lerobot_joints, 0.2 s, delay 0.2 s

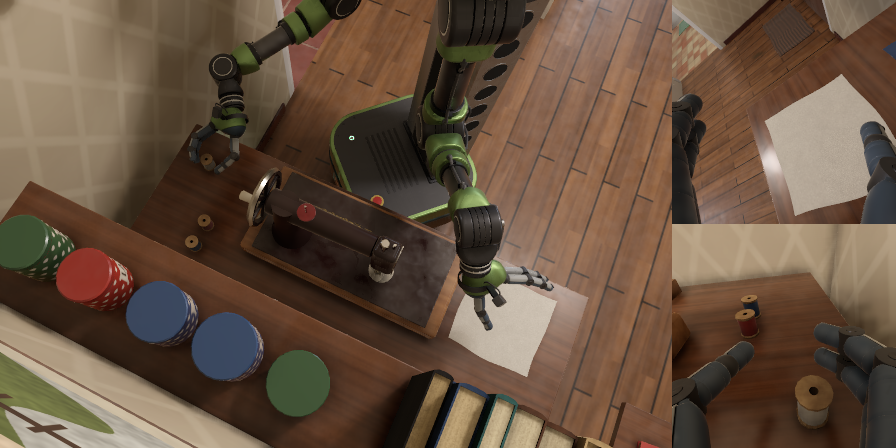R joints -14 11 73 81 -68 6, 626 86 72, 72 65 -23, 67 -74 0, 50, tips 0 -34 145, 12 33 146, -12 33 146. L joints 75 -4 130 -4 -90 94, 96 665 179, -56 56 -61, 81 25 -52, 126, tips 0 75 145, 12 -74 147, -12 -74 147. Torso joints 574. Camera 500 719 1271, -10 -30 -95, -94 33 -1
{"right_j1.pos": -14.0, "right_j2.pos": 10.8, "right_j3.pos": 73.5, "right_j4.pos": 81.4, "right_j5.pos": -68.2, "right_j6.pos": 6.1, "right_grip.pos": 39, "right_thumb_x.pos": 0.0, "right_thumb_y.pos": -34.0, "right_thumb_z.pos": 145.4, "right_index_x.pos": 11.5, "right_index_y.pos": 32.7, "right_index_z.pos": 146.0, "right_middle_x.pos": -11.5, "right_middle_y.pos": 32.6, "right_middle_z.pos": 146.3, "left_j1.pos": 74.6, "left_j2.pos": -3.8, "left_j3.pos": 130.0, "left_j4.pos": -3.8, "left_j5.pos": -89.6, "left_j6.pos": 94.2, "left_grip.pos": 100, "left_thumb_x.pos": 0.0, "left_thumb_y.pos": 75.2, "left_thumb_z.pos": 145.4, "left_index_x.pos": 11.5, "left_index_y.pos": -74.1, "left_index_z.pos": 146.5, "left_middle_x.pos": -11.5, "left_middle_y.pos": -74.1, "left_middle_z.pos": 146.5, "t1.pos": 574.5}

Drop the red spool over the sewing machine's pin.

{"right_j1.pos": -26.1, "right_j2.pos": 17.4, "right_j3.pos": 72.6, "right_j4.pos": 63.5, "right_j5.pos": -58.7, "right_j6.pos": 34.5, "right_grip.pos": 40, "right_thumb_x.pos": 0.0, "right_thumb_y.pos": -34.4, "right_thumb_z.pos": 145.2, "right_index_x.pos": 11.5, "right_index_y.pos": 33.2, "right_index_z.pos": 146.1, "right_middle_x.pos": -11.5, "right_middle_y.pos": 33.1, "right_middle_z.pos": 146.3, "left_j1.pos": 74.6, "left_j2.pos": -3.8, "left_j3.pos": 130.0, "left_j4.pos": -3.8, "left_j5.pos": -89.6, "left_j6.pos": 94.2, "left_grip.pos": 100, "left_thumb_x.pos": 0.0, "left_thumb_y.pos": 75.2, "left_thumb_z.pos": 145.4, "left_index_x.pos": 11.5, "left_index_y.pos": -74.1, "left_index_z.pos": 146.5, "left_middle_x.pos": -11.5, "left_middle_y.pos": -74.1, "left_middle_z.pos": 146.5, "t1.pos": 574.4}
